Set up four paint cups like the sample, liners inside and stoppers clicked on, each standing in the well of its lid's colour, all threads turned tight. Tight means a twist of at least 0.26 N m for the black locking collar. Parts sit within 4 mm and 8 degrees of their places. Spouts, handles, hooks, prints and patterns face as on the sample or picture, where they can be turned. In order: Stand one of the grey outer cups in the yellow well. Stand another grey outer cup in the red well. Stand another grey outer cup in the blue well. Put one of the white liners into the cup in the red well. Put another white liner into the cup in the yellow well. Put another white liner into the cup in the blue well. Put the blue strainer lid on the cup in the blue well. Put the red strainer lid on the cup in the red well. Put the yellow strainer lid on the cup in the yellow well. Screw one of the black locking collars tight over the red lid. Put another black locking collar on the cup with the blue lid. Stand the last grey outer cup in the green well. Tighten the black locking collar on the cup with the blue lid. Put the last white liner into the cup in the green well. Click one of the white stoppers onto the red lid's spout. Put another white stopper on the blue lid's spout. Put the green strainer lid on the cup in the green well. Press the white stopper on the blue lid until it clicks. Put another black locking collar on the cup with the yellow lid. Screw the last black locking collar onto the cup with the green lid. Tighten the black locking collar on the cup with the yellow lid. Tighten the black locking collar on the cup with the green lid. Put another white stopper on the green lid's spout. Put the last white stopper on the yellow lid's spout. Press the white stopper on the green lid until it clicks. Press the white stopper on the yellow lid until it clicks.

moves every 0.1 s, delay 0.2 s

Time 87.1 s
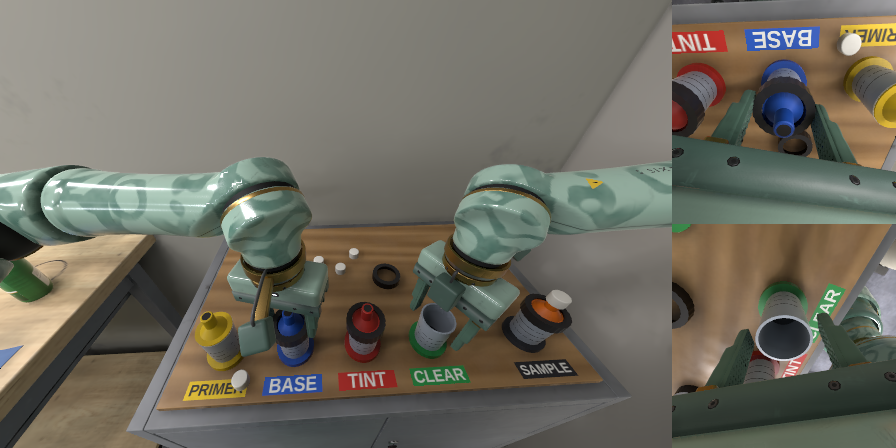C538 R540588295493600495556500417067e613521280 L482586292500600499409500541058e410533294

R512475516501502499500 L500502500501552500500
R518476527 L500502500500552500500
R524483535501501499500 L501502500500552500500
R527490539501502498500 L500502500500552500500
R529496541 L500502500500552500500
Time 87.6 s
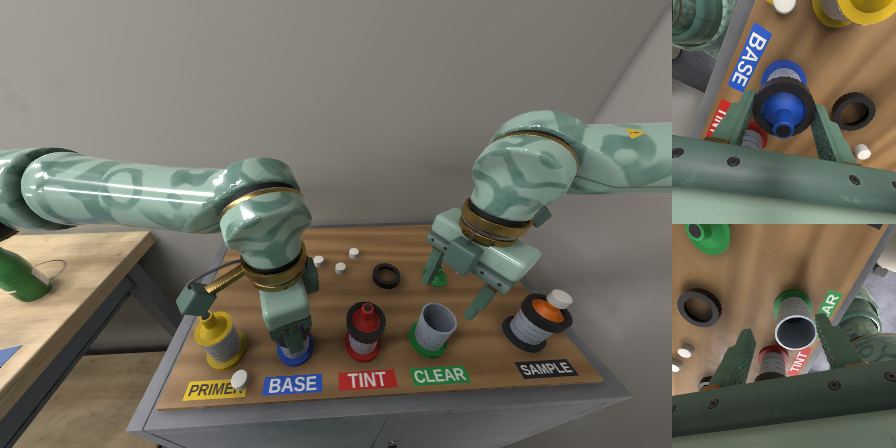C538 R546576304493600496555501416063e615516275 L482586292500600500485500599058e410527293

R529500542501502498500 L500502500500552500500
R529503542 L500502500500552500500
R529505542501501498500 L500502500500552500500
R529507542501501498500 L500502500500552500500
R528508542501502499500 L500502500501552500500
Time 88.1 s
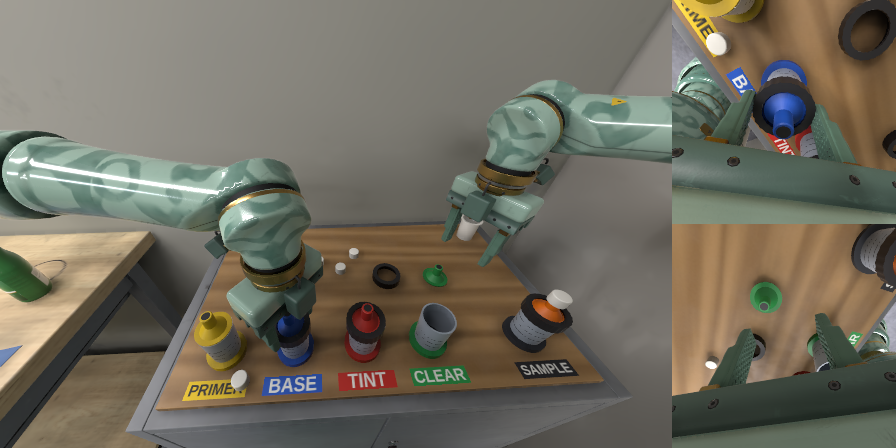C538 R562575326495600497552500415063e615517277 L482587292500600500575500567058e411522292

R528509542502502499500 L500502500501552500500
R529509541502502498500 L500502500500550500500
R528510541 L500502500500540500500
R527510540501501498500 L500501499500529501490
R523510534501502498500 L500501499500517501490
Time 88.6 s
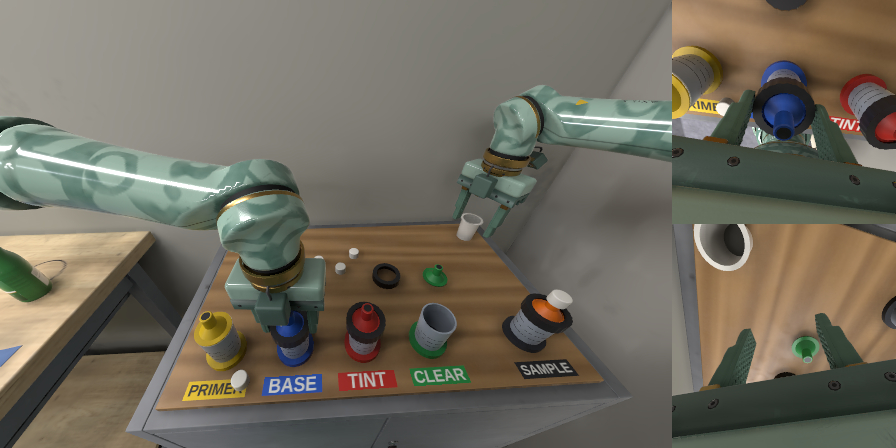C538 R577579349496600498549501413063e608520285 L482587292501600500598499482060e411518290

R518509526502502498500 L500501499500508500490
R512507517
R506505509501500498500
R502503504
hold
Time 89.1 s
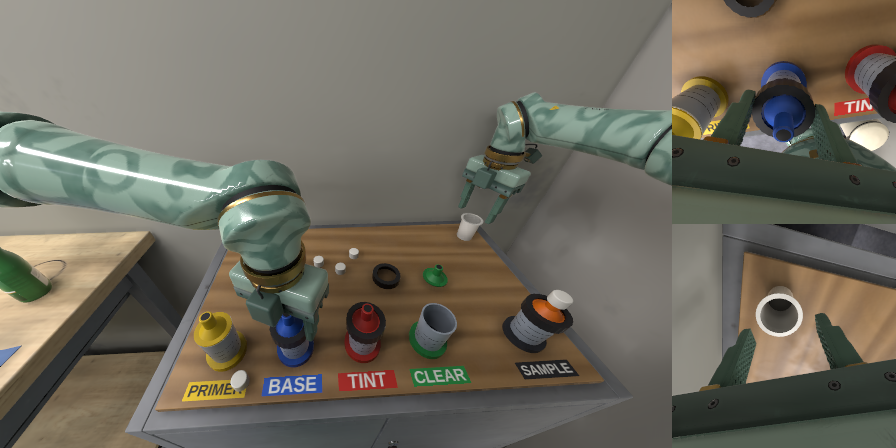C538 R587583363498600500547501412063e599525292 L482587292500600500593500464059e411518290

hold
hold
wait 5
R500501499500500500497 L500501499500503500516
R500504499
R500507499
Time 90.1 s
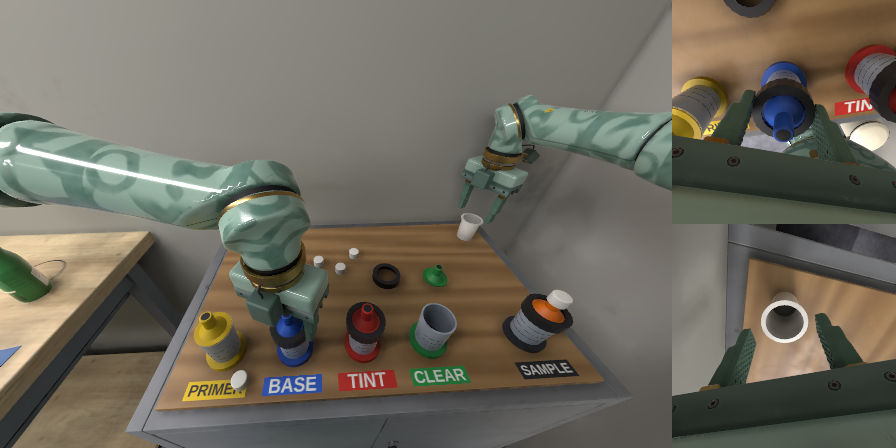C538 R588584364499600500547501412063e599525293 L482587292500600500593500464059e411518290

R500509500500500500497
R500508500 L500499499
R500506499
L500496499
R500500499500500500497 L500491500
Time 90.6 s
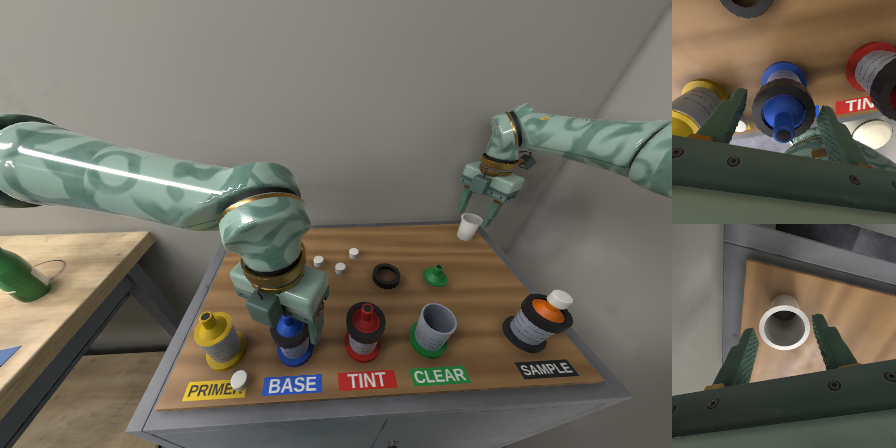C538 R588588364499600500547500412057e600527293 L482587292500600500592500462075e411518290

R500499500500501500496 L501484502500498500500
L503480505500496500464
R500499499500500500497 L507484514500494500500
L512491524500492500500
R500500500500500500497 L516501534500490500500
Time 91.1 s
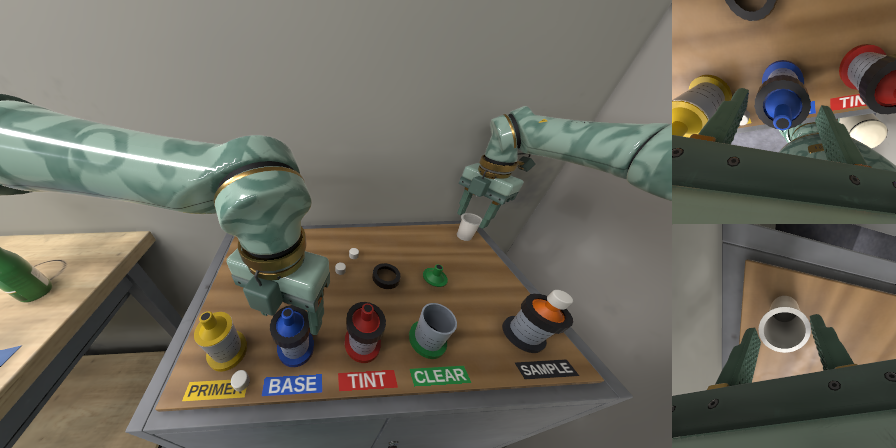C538 R588589364499600500546500411050e600527293 L483580294500600500594500466042e413514289

R500500500 L519511541500489500500
R500497499500499500500 L520518543501489500500
R499493497500497500500 L521521543501490500500
R495487492500495500500 L520522542501490500500
R490483485500492500500 L519523540501489500500
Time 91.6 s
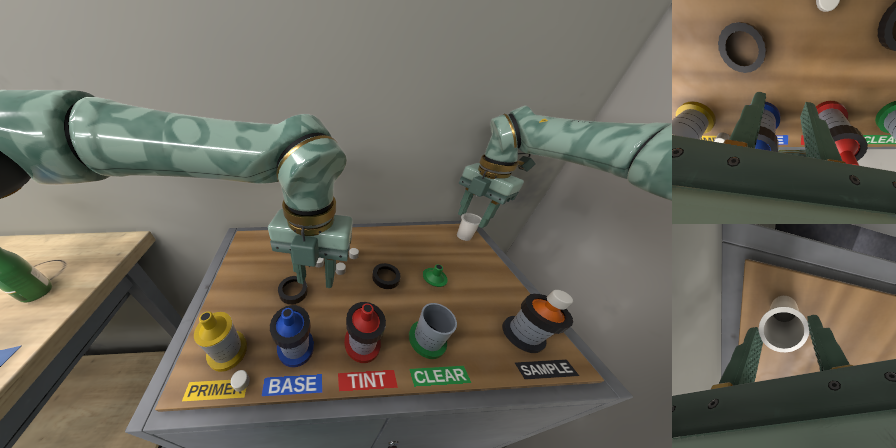C538 R588588364499600500548500412048e600526292 L493585315500600500599500485039e427519295

R484481475500489500500e514481484 L516521534501490500500
R478481467500488501500 L512518526501492499500
R474482462500487501500 L508513515501494499500
R473484460500487500500 L504508507501496500500
R472486459499488500500 L501503503501498500500
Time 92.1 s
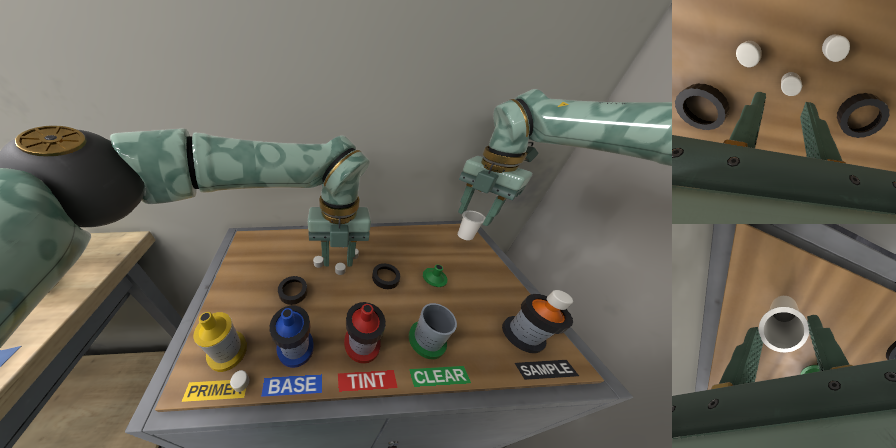C538 R579579352499600500563501422048e608518283 L501596334500600500600500502039e440528298

R472488459499488500500
R472489459499488500500
R472489459499488500500 L500500499
R472490458499488500500
R471490458499488500500
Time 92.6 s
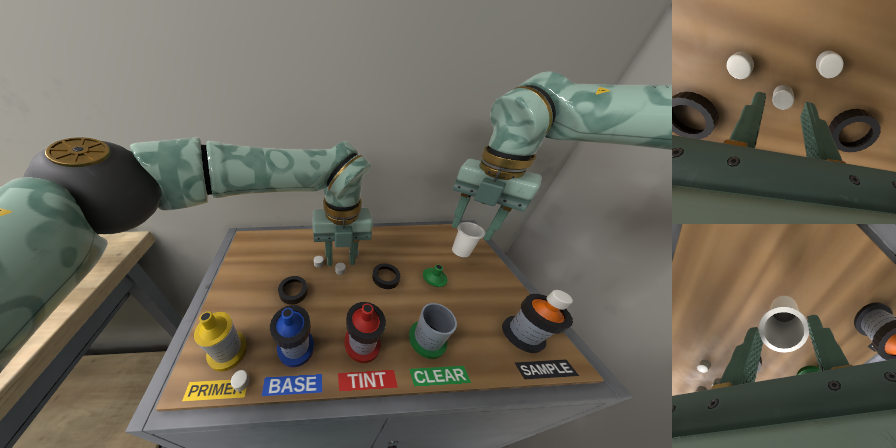C538 R564572330500600500580501439048e613513276 L502597335499600500600500505039e441529299

R471491458499488500500
R471492459499487501500
R472494459499487501500
R473495460499487500500
R478498468499487500500e491491503
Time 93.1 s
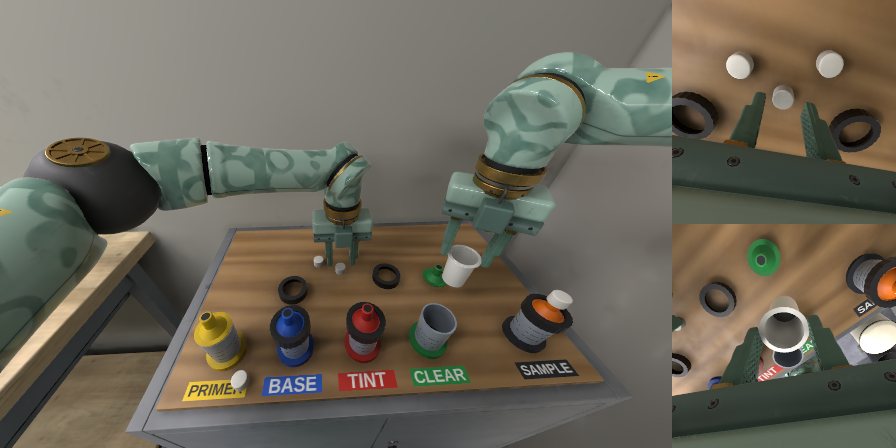C538 R549567308500600500592500460048e613509274 L502597335500600500600500505039e441529299

R484501477499489501500
R490502487499493501500
R496502494500496501500
R499501498500498500500
hold
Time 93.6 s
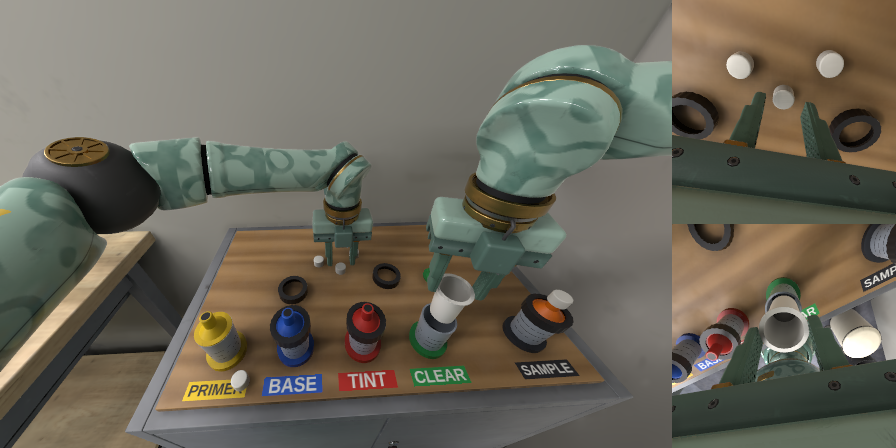C538 R540567295500600500597500478048e610507275 L502597335500600500600500505039e441529299

hold
R499502499 L500502500
R499505499 L500505499
R500509499 L499510499
R500514499 L499513499
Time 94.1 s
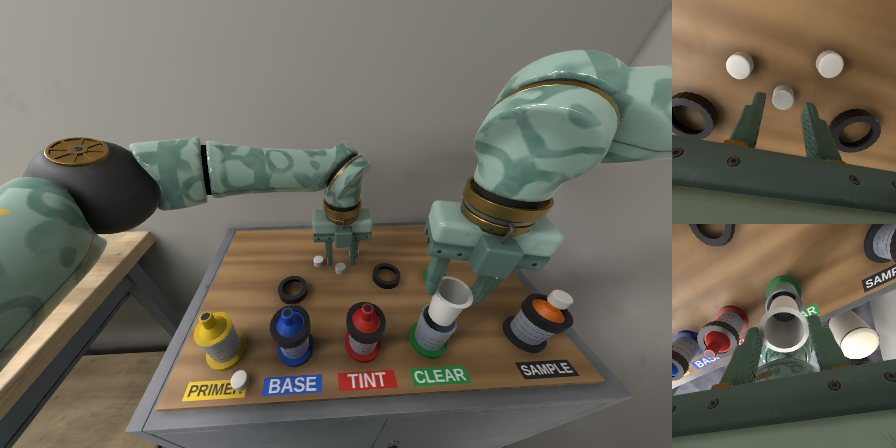C538 R540568295500600500598500479048e609507276 L502598335500600500600500505039e441529299

R500520500 L500512500
R500524500 L500507500500500500462
R500523499 L500503499
R500519499
R500513499
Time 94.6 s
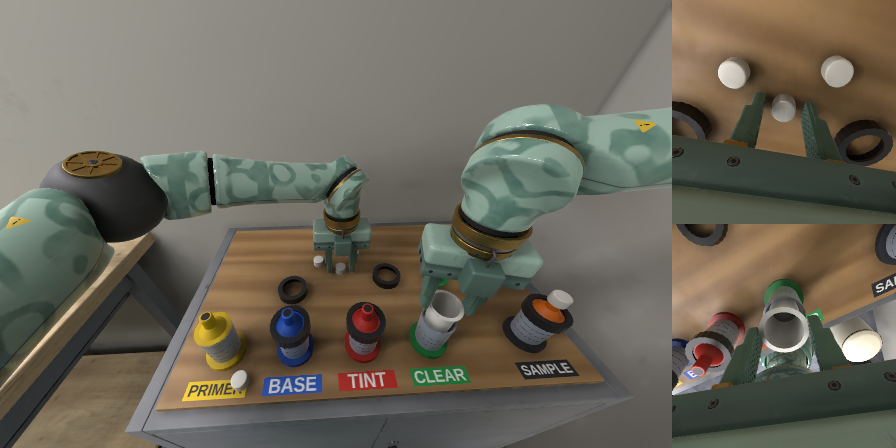C538 R540579295500600500598500478048e609512279 L502603335499600500600501505025e441532299

R500507500500500500510
hold
R500500499
hold
hold
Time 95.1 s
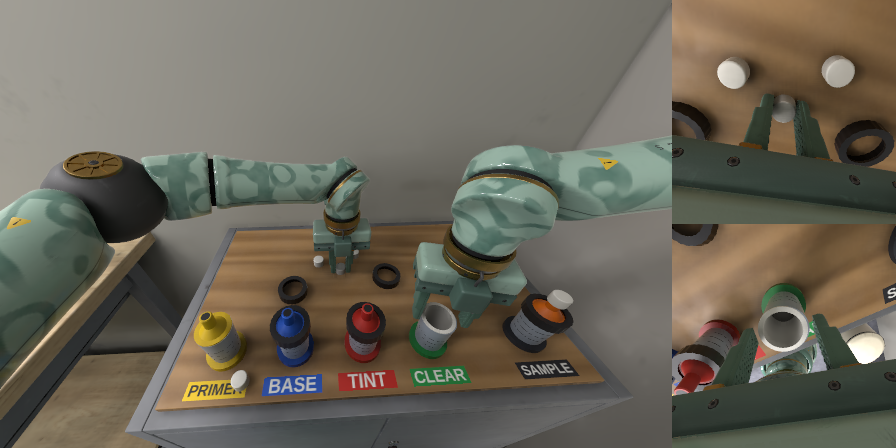C538 R540584295500600500598500479058e609514281 L502603335499600500600501505023e441532299

R500496501 L500497499
R502493503500500500497 L500493499
R506492511 L501485498
R510492521500500500497 L501478495
R514497533 L503471488
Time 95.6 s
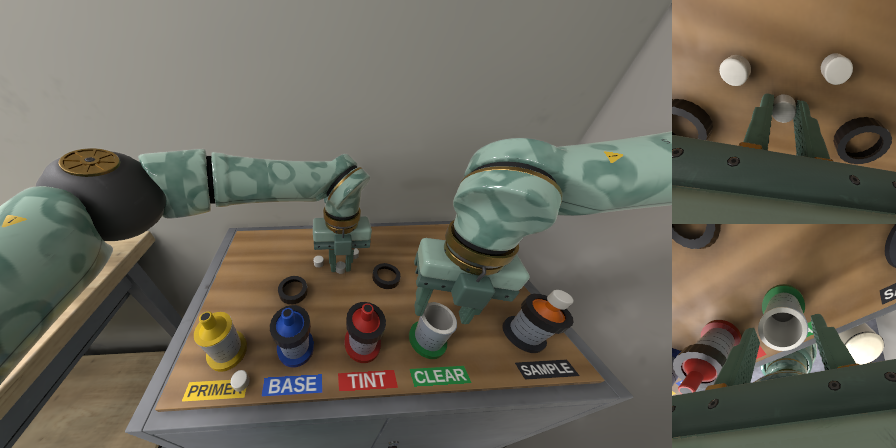C538 R541582297500600500598500479055e610514280 L502600334500600500600500505023e441530299

R518504541500500500497 L504466480
R520509545e500505503 L506465471
R520512544501499500497e497506506 L508468463
R517514538e496507507 L509473459e495483496
R513514529501500500497 L509477457e497489496
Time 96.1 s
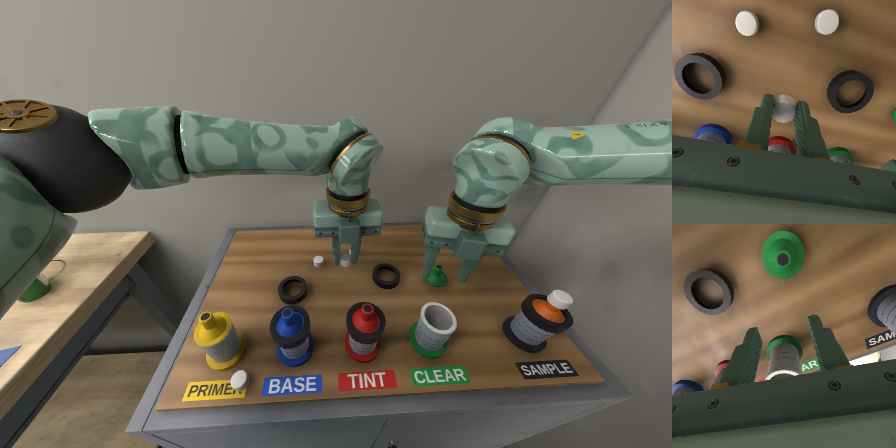C538 R551584319499600499598501479046e611516280 L505583322500600501600500505023e438519296

R508512518 L509481457e500487495
R504508508501500499497 L509483457e503487495
R501505502 L508489461
R500501500500500500497 L507494470
L505499482
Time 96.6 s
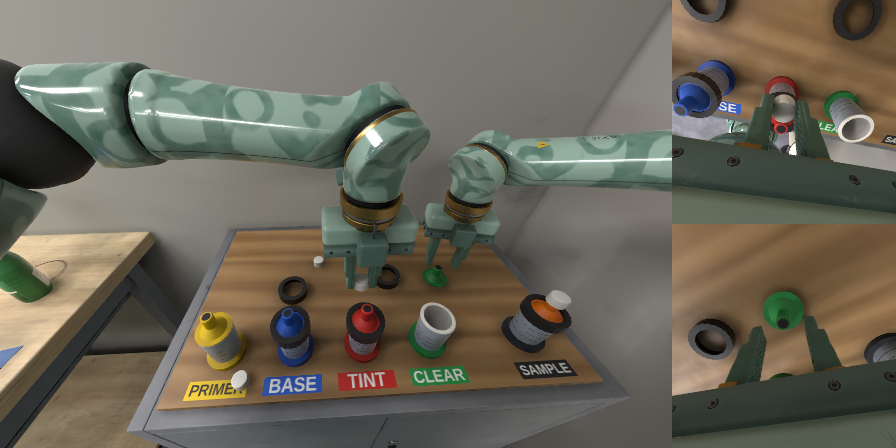C538 R555590328500600499598500479040e609519284 L510573300500600501600500505023e438513294

R500499500500500500497 L502503491
hold
R499500499 L500500498
hold
hold
